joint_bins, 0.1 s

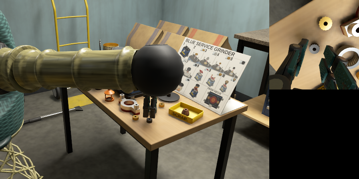R joints 123 70 47 123 -88 -74 -78, 590 -382 54, 0 -1 -100, 80 60 0, 36. Torso joints 557. Base. Camera -152 -1059 611, 63 66 -41, 73 -68 2

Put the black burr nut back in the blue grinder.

127 128 127 128 126 130 128 81 128 128 128 128
